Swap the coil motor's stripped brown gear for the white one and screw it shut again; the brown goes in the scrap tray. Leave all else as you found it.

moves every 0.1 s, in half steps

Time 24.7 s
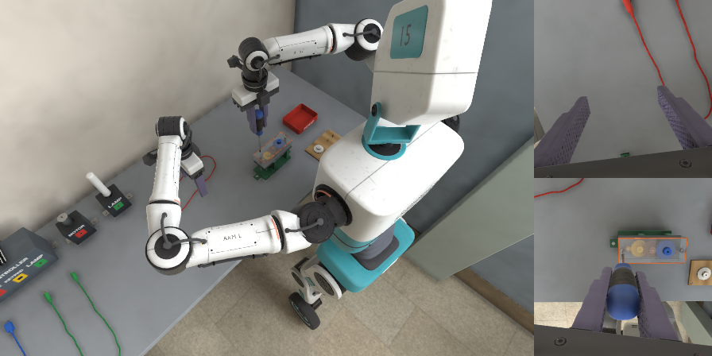C558 R487682406501600501580499560029e558621427 L436707368500600500433500574087e445648294

R500538500498500501500
R500534500
R500526500498500501500
R500516500498476501500
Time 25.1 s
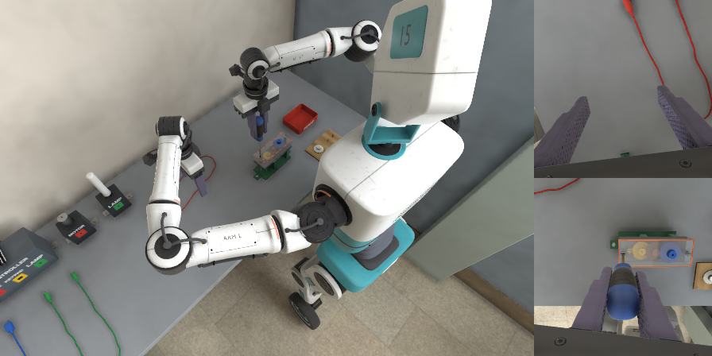C558 R487690406500600500578500562029e558624430 L436707368500600500433500574087e445648294

R500506500500432500500
R500506500500402500500
R500506500500394500500
R500506500500394500500
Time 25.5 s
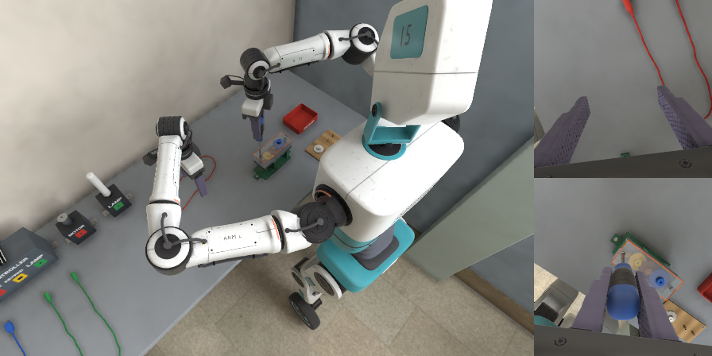C558 R487690406500600500518500598029e557627432 L436707368500600500433500574087e445648294

R500506500500394500500
R500506500500392500500
R500506500500392500500
R498506501500394500500
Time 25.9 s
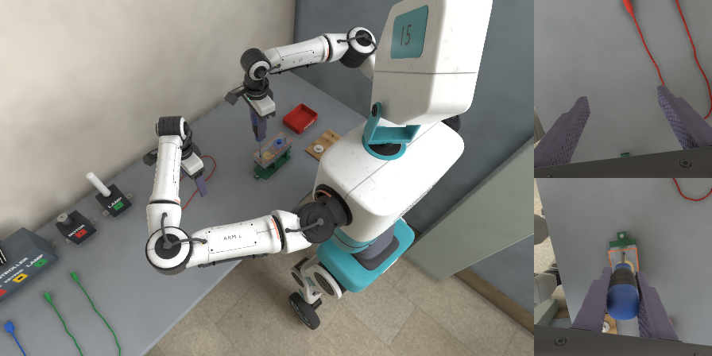C558 R487690406500600500441500581029e556631433 L436707368500600500433500574087e445648294

R498506501500394500500
R498506501500392500500
R500506500501392502500
R500506500501394502500e501508506
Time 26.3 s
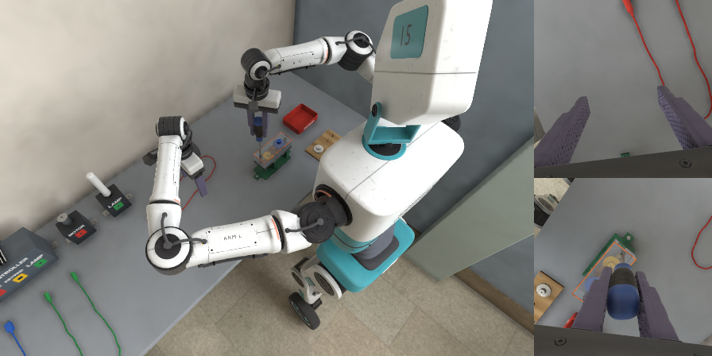C558 R487690406499600500401499513029e556634435 L436707368500600500433500574087e445648294

R498506501500394500500
R498506501500392500500
R498506501501392502500
R498506501501392502500
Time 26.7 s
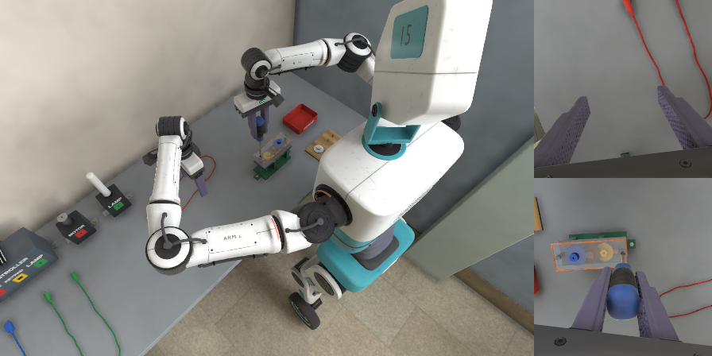C558 R487690406499600500423499437029e555636435 L436707368499600500433500574087e445648294

R498506501501392502500
R497506499500418500500
R497506499500462500500
hold
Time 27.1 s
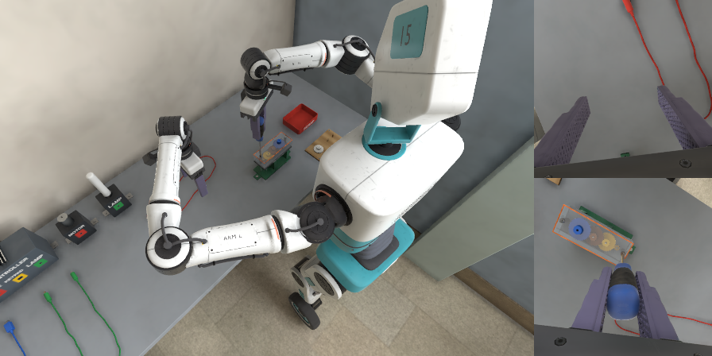C558 R487690406500600500460500408029e555638435 L436707368500600500433500574087e445648294

hold
R500496500500506500500
R500490500500520500500
R500490500500558500500
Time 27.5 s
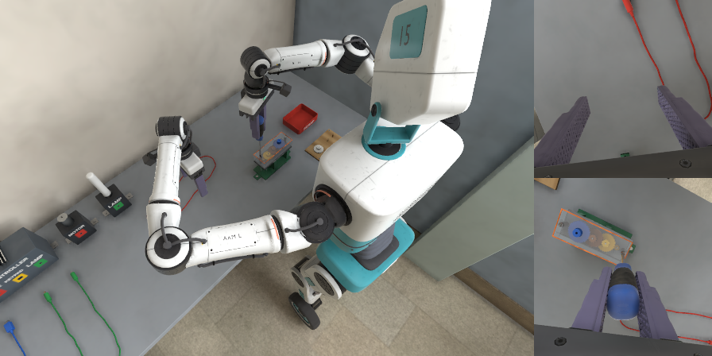C558 R487689406500600500448500414029e555638435 L435707368500600500433500574087e445648294

R500494500500592500500
R499498498500606500500
R499500498500610500500
R500500500500612500500
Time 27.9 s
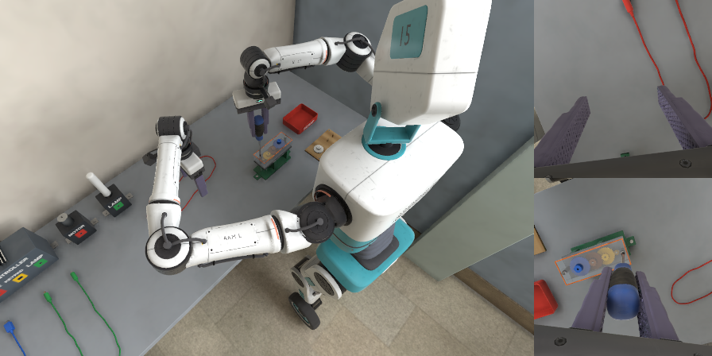C558 R487688406500600500402500479029e555635434 L436707368500600500433500574087e445648294

R500498500498612501500
R500500500498612501500e505480498
R500500500500610500500
R500498500500610500500
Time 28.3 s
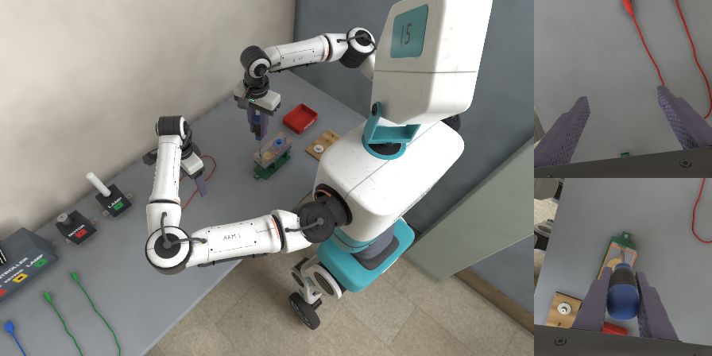C558 R487688406500600500420500560029e556631434 L436707368500600500433500574087e445648294

R500500500500612500500
R498500501500612500500
R500500500500610500500
R500498500500610500500
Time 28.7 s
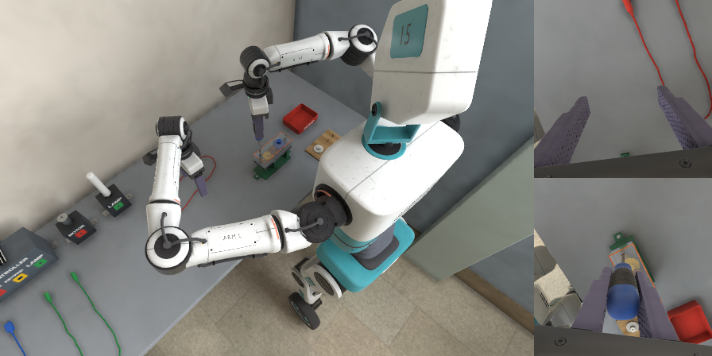C558 R487688406500600500493500600029e557628432 L436707368500600500433500574087e445648294

R500498500498612501500
R501500502500612500500
R501500502500610500500e506478489
R500500500500610500500
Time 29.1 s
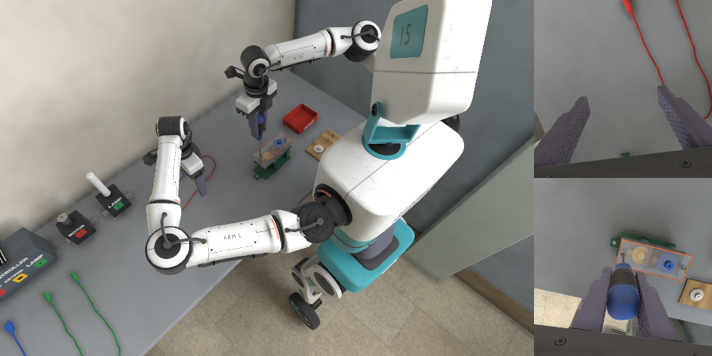C558 R487688406500600500571500570029e558624431 L436707368500600500433500574087e445648294

R500498500500612500500
R500498500500612500500
R500500500500610500500
R502500499499610498500
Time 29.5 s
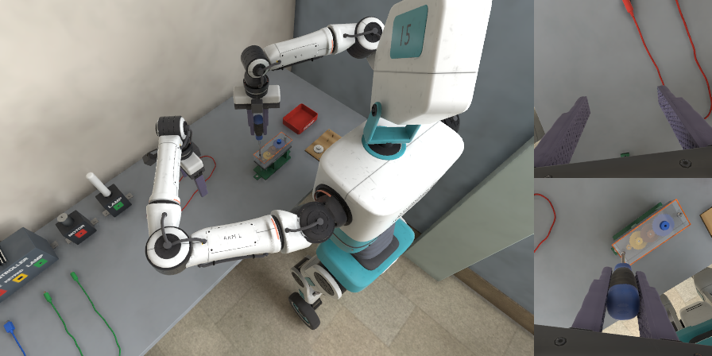C558 R487688406499600500600500503029e559620428 L436707368500600500433500574087e445648294

R502500499497604499500
R500506500500564500500
R500512500500512500500
R500510500500454500500
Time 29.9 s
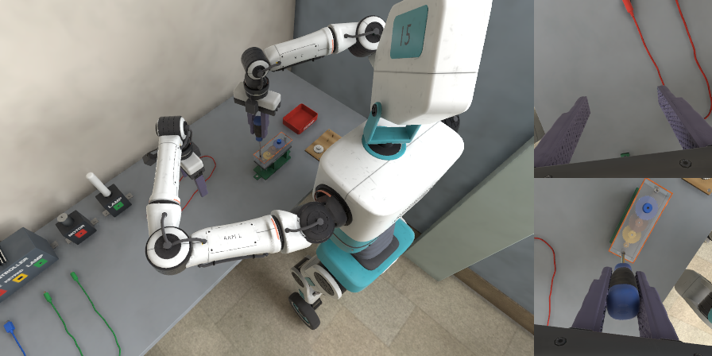C558 R487690406500600499592500462029e559618426 L436707368500600500433500574087e445648294

R500504500500410500500
R500504500500390500500e497516512
R500504500500386500500
R500504500500386500500
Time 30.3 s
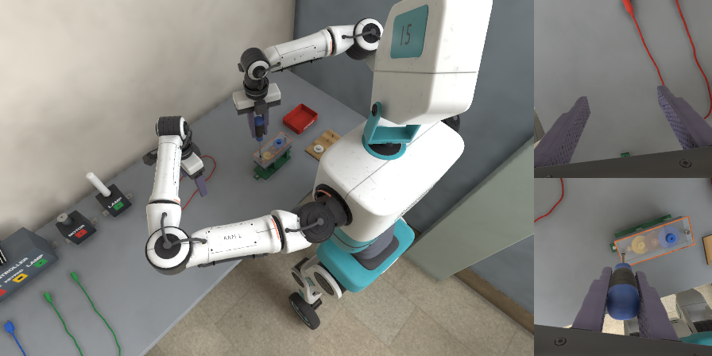C558 R487690406500600500591500541029e559622429 L436707368500600500433500574087e445648294

R500504500500384500500
R499504503498384501500
R499504503498386501500
R498504501500386500500
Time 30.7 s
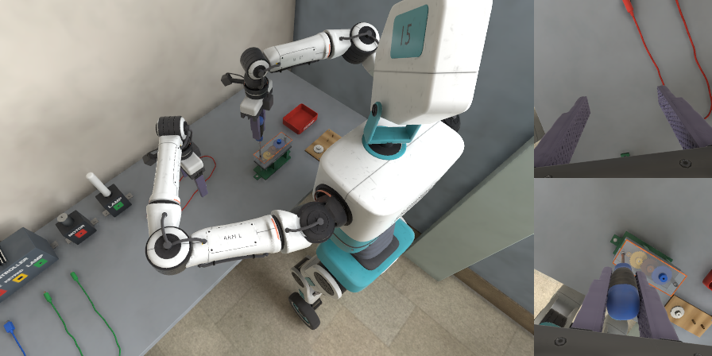C558 R487690406500600500527500596029e557626432 L436707368500600500433500574087e445648294

R500504500500384500500
R500504500501384502500
R500504500500386500500
R498504501500386500500
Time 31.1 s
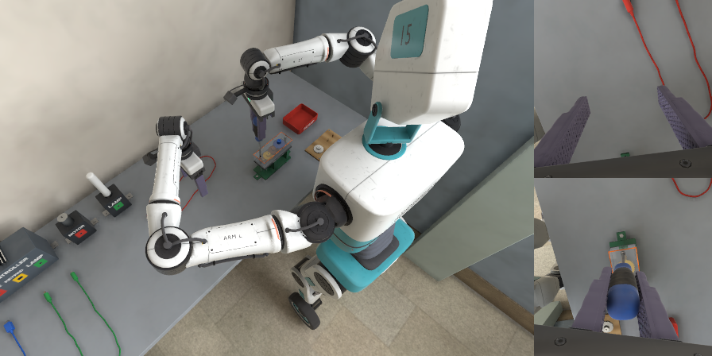C558 R487690406500600500444500583029e556630433 L436707368500600500433500574087e445648294

R498504501500386500500
R500504500498384501500
R500504500498384501500
R500504500500386500500
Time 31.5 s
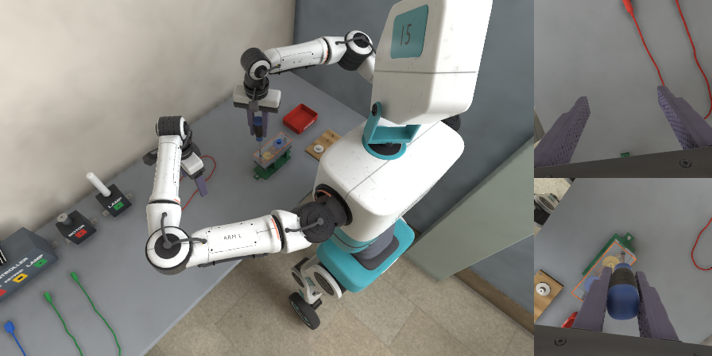C558 R487690406500600500401500511029e556634435 L436707368500600500433500574087e445648294

R500504500500386500500
R500504500500384500500e499508503
R500504500500384500500
R500504500500386500500
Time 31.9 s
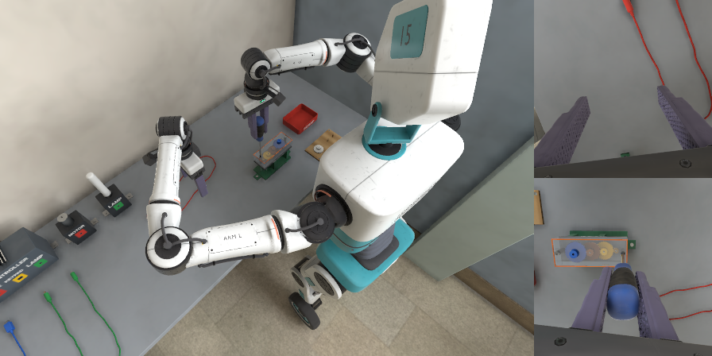C558 R487690406499600500428500431029e555636435 L436707368500600500433500574087e445648294

R500504500500394500500
R500504500500432500500
hold
hold
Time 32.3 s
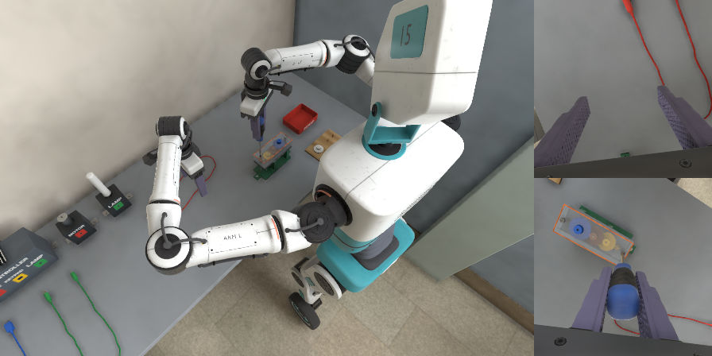C558 R487690406499600500460500408029e555638435 L436707368500600500433500574087e445648294

hold
R498496501500506500500
R498490501500520500500
R500490500500556500500
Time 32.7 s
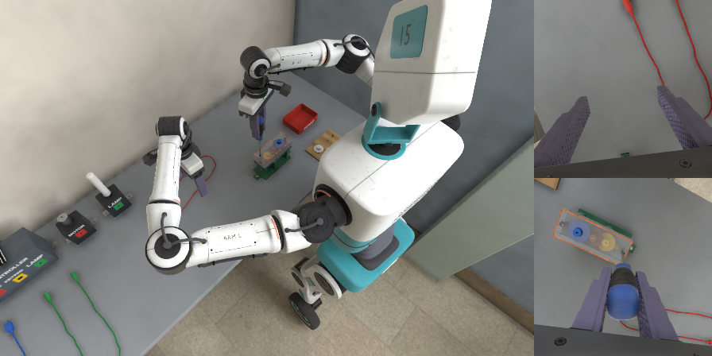C558 R487688406500600500449500414029e555637435 L436707368500600500433500574087e445648294

R502494499500592500500
R500498500498608501500
R498500501498612501500
R500500500500612500500
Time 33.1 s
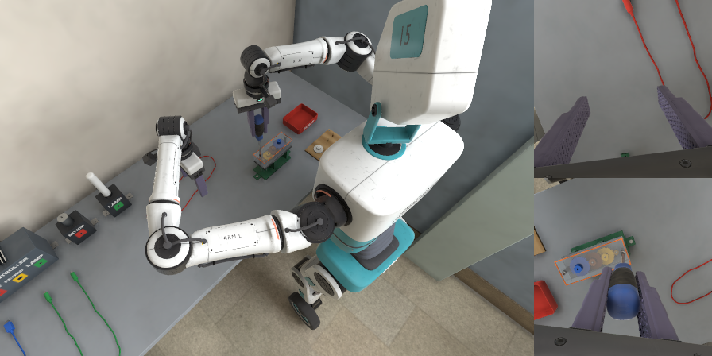C558 R487688406499600500402499480029e555635435 L436707368500600500433500574087e445648294

R500500500500610500500
R500500500500610500500
R500498500500612500500
R500498500500612500500e506480493
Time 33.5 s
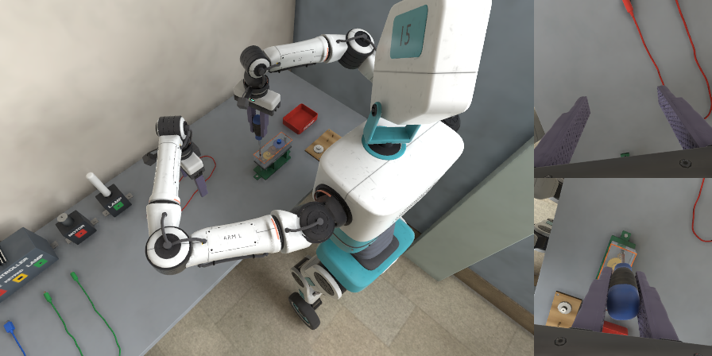C558 R487688406500600500420500561029e556632434 L436707368500600500433500574087e445648294

R500500500498610501500
R500500500498610501500
R500500500500612500500
R500498500500612500500
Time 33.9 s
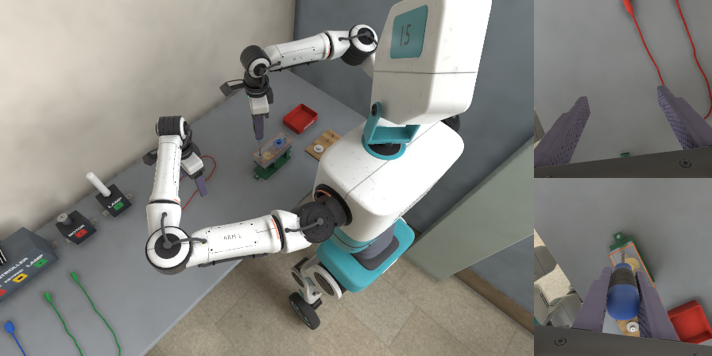C558 R487688406500600500494500600029e557628432 L436707368500600500433500574087e445648294

R500500500500610500500
R500500500499610498500
R500500500500612500500e503478488
R500500500500612500500
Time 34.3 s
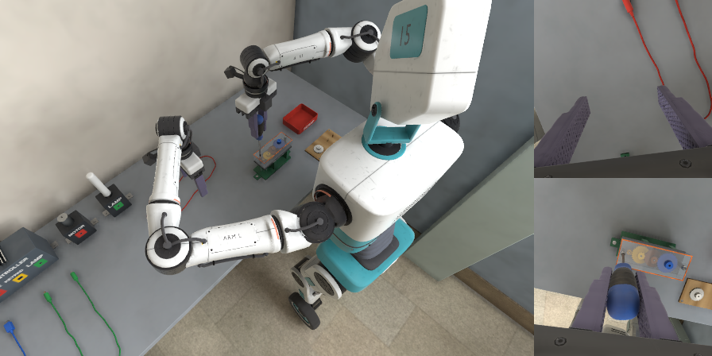C558 R487688406500600500571500570029e558624430 L435707368500600500433500574087e445648294

R500498500500610500500
R500498500500610500500
R500500500500612500500
R502500499500612500500
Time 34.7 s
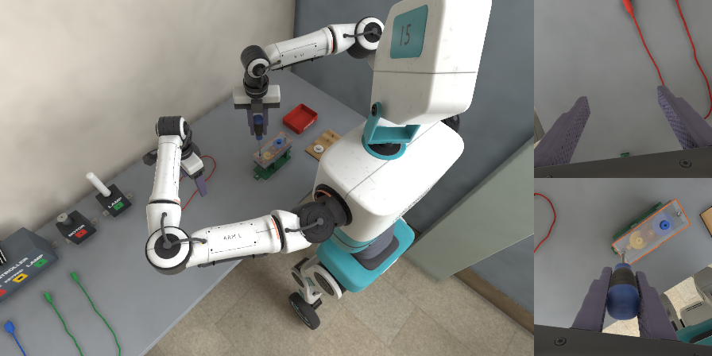C558 R487688406500600500600500492029e559620428 L436707368500600500433500574087e445648294

R500500500498602501500e505476482
R500506500498562501500
R500512500500514500500
R500510500500456500500
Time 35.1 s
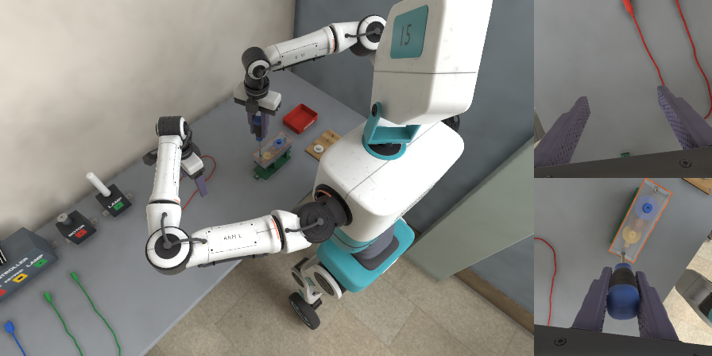C558 R487690406499600499592500461029e560617426 L436707368500600500433500574087e445648294

R500504500500408500500
R500504500500390500500
R498504501500386500500
R498504501500384500500
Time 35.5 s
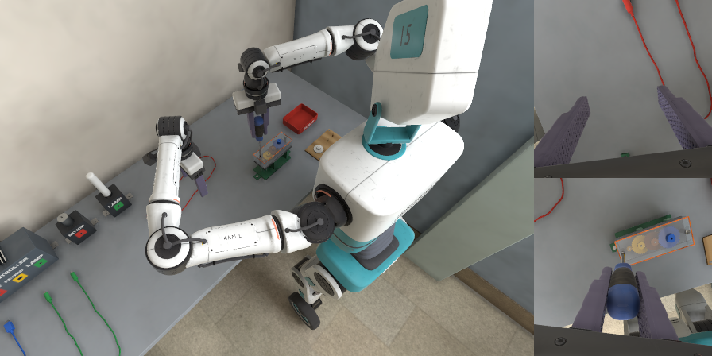C558 R487690406500600500591500542029e558622429 L436707368500600500433500574087e445648294

R500504500498386501500
R501504502498386501500
R500504500500384500500
R500504500500384500500
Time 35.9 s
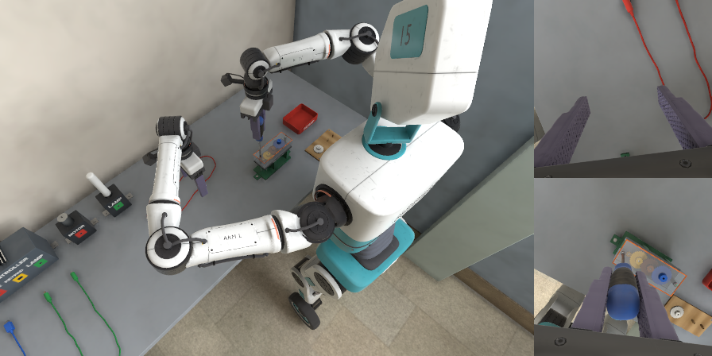C558 R487689406500600500527500596029e557627431 L436707368500600500433500574087e445648294

R498504501500386500500
R499504503498386501500
R499504503498384501500
R500504500500384500500
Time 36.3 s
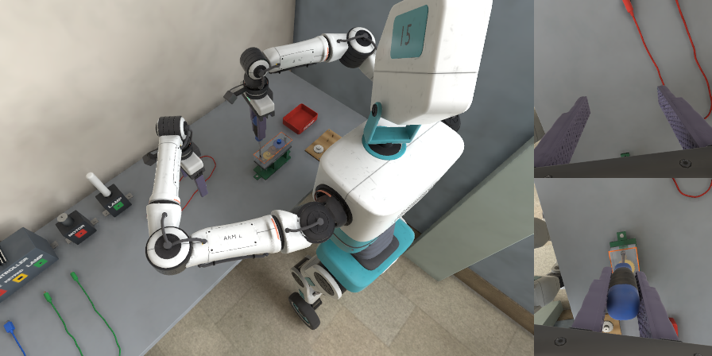C558 R487689406500600500444500583029e556631433 L436707368500600500433500574087e445648294

R500504500501386502500e498510505
R500504500500386500500
R498504501500386500500
R498504501500384500500
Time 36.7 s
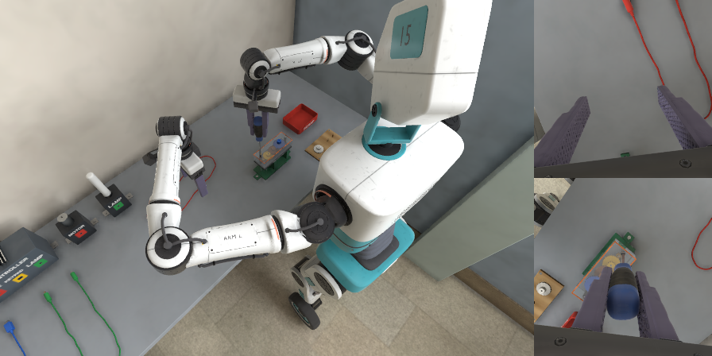C558 R487689406500600500401500511029e556633434 L436707368500600500433500574087e445648294

R500504500500384500500
R500504500500386500500
R500504500500386500500
R500504500498384501500
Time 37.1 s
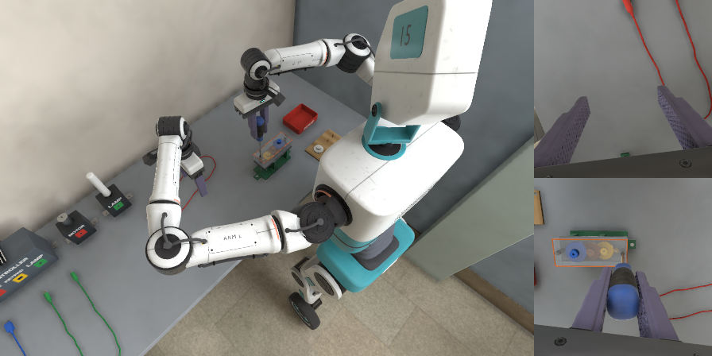C558 R487689406499600500428500431029e555636435 L436707368500600500433500574087e445648294

R500504500498392501500
R500504500500434500500
R500504500500476500500
hold
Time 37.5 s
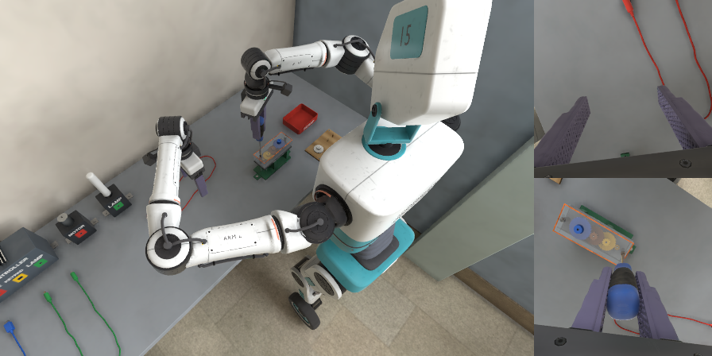C558 R487689406499600500461500408029e555638435 L436707368500600500433500574087e445648294

hold
R498496501500508500500
R498490501500522500500
R500490500500556500500
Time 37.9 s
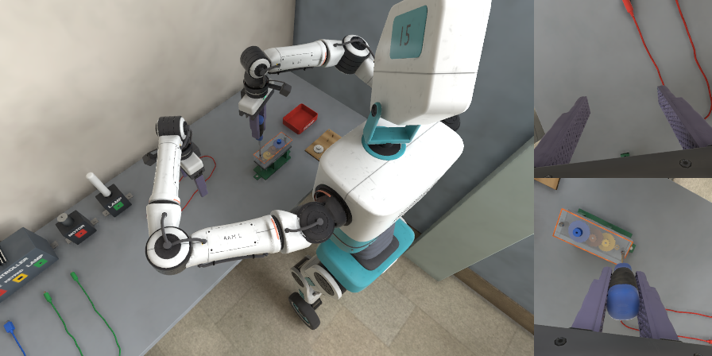C558 R487688406499600500448500414029e555638435 L436707368500600500433500574087e445648294

R500494500500592500500
R500498500500608500500
R499500498500610500500
R500500500500612500500e507480497
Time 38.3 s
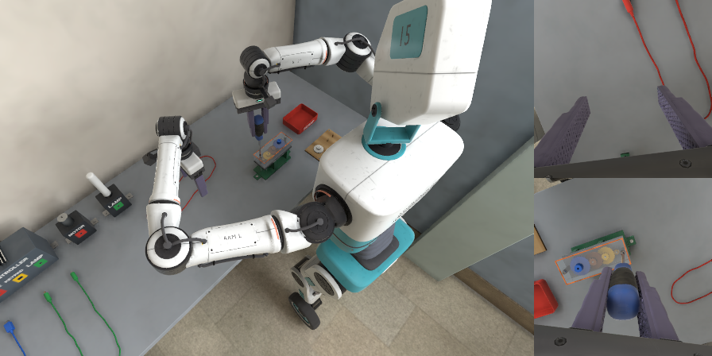C558 R487688406500600501402500479029e555635434 L436707368500600500433500574087e445648294

R500500500498612501500
R500500500498610501500
R500500500500610500500
R500498500500612500500
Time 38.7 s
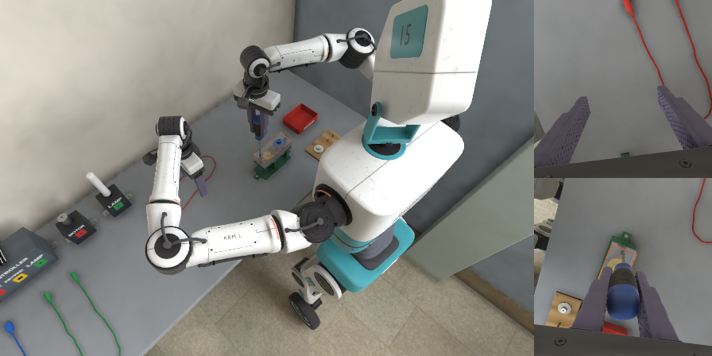C558 R487688406500600500414500551029e556631433 L436707368500600500433500574087e445648294

R500498500500612500500
R500498500500610500500
R500500500500610500500
R500500500500612500500
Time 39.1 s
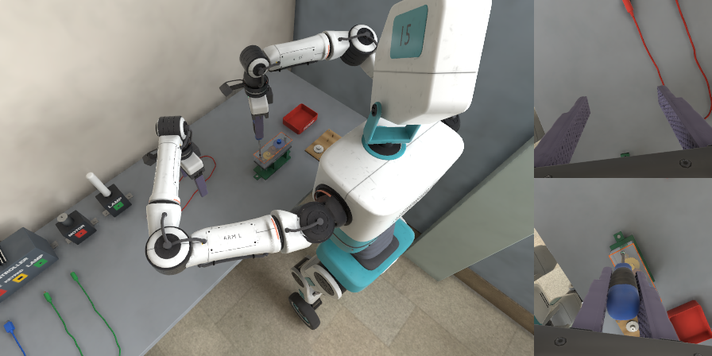C558 R487688406500600500483500598029e557628432 L436707368500600500433500574087e445648294

R500500500500612500500
R500500500500610500500
R500500500500610500500e507478490
R500500500500612500500
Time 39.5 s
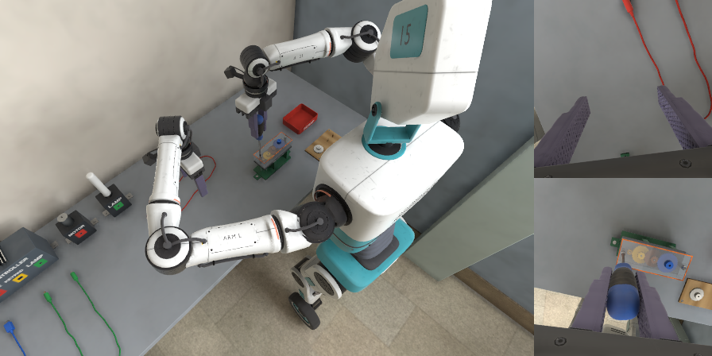C558 R487688406500600500571500570029e558624430 L436707368500600500433500574087e445648294

R500498500500612500500
R501498502500610500500
R500500500498610501500
R500500500498612501500
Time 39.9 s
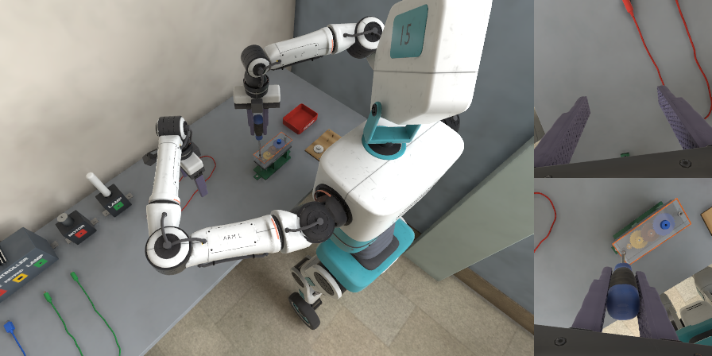C558 R487688406499600499600501492029e559620428 L436707368500600500433500574087e445648294

R500500500499604498500
R502506499499564498500
R500512500500514500500
R500508500500454500500e500506504
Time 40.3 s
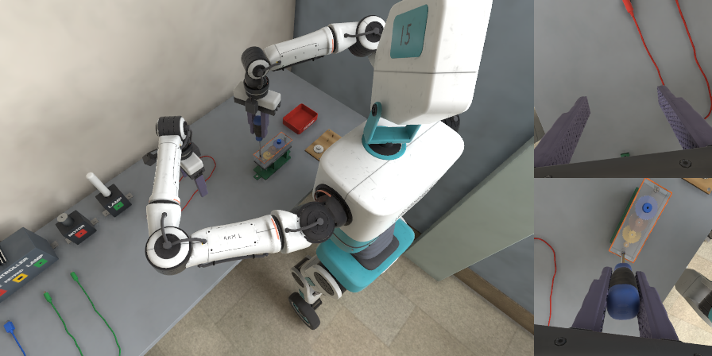C558 R487689406500600499592500461029e560618427 L436707368500600500433500574087e445648294

R500504500500408500500
R500504500501390502500
R500504500500386500500
R498504501500386500500
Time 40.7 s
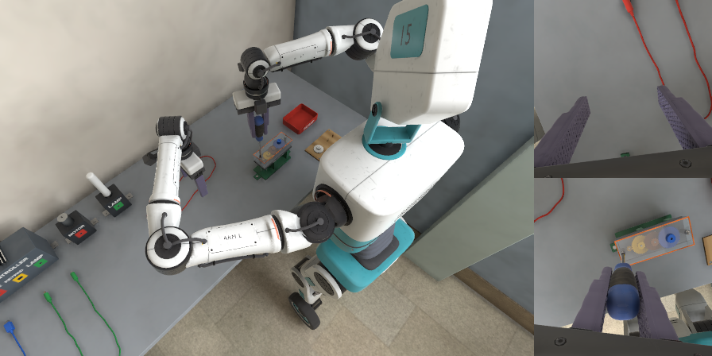C558 R487689406500600500591500542029e559622429 L436707368500600500433500574087e445648294

R498504501500386500500
R500504500498386501500
R501504502498386501500
R500504500498386501500
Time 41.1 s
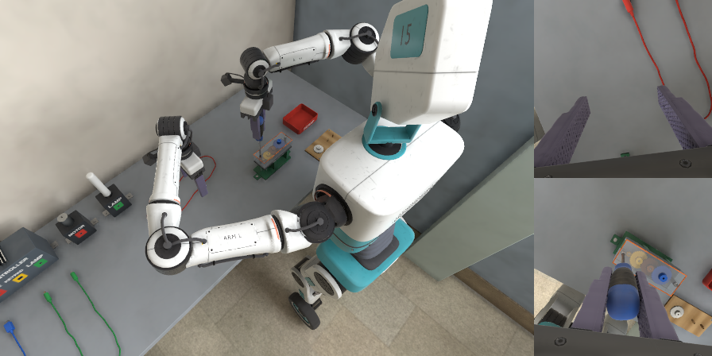C558 R487689406500600500527500596029e557627431 L436707368500600500433500574087e445648294

R500504500500386500500
R500504500500386500500
R498504501500386500500
R498504501500386500500
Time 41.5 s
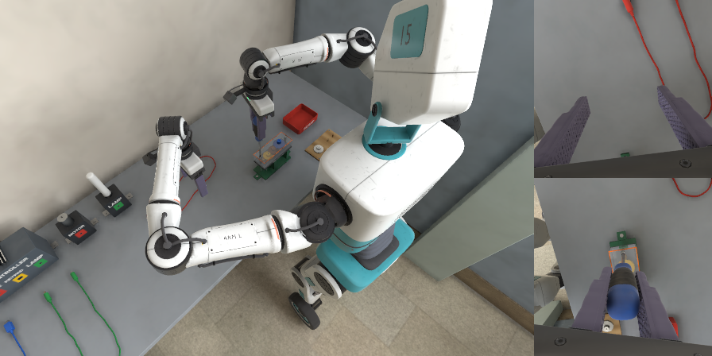C558 R487689406500600500444500583029e556631433 L436707368500600500433500574087e445648294

R500504500500386500500
R500504500498386501500e501510506
R498504501498384501500
R500504500500384500500
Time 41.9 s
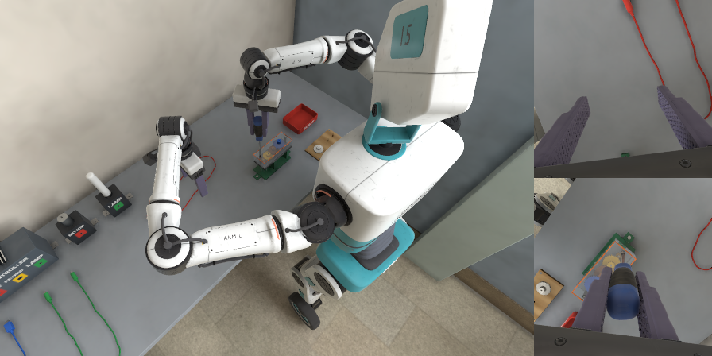C558 R487689406500600500401500510029e556633434 L436707368500600500433500574087e445648294

R500504500501386502500
R500504500500386500500
R498504501500386500500
R498504501500386500500
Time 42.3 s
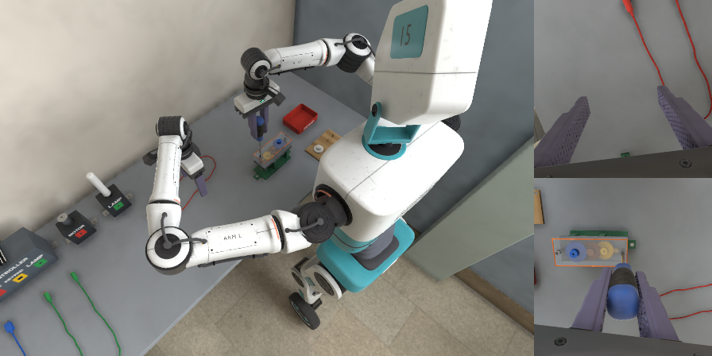C558 R487689406499600500421500439029e555636435 L436707368500600500433500574087e445648294

R500504500500394500500
R500504500500434500500
R500504500500476500500
hold
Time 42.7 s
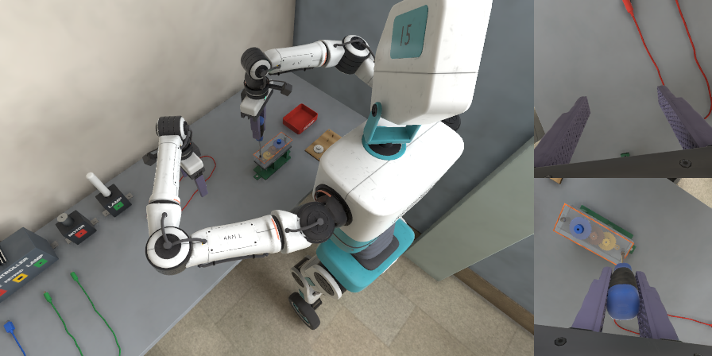C558 R487689406499600500461500408029e555638435 L436707368500600500433500574087e445648294

hold
R500496500500508500500
R500490500500522500500
R500490500500558500500
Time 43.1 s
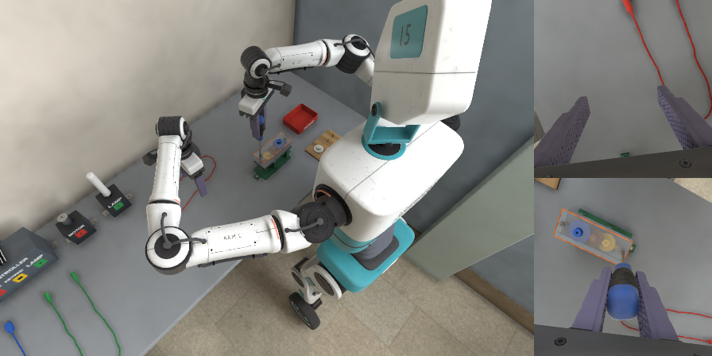C558 R487688406499600500448500414029e555637435 L436707368500600500433500574087e445648294

R500496500500592500500
R500498500498608501500
R498500501498612501500
R500500500500610500500
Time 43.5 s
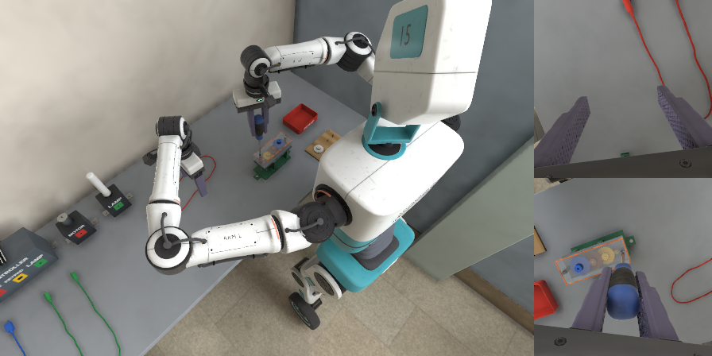C558 R487688406500600500402500480029e555635435 L436707368500600500433500574087e445648294

R499498498500610500500
R500498500500612500500e504480494
R500500500498612501500
R500500500498610501500
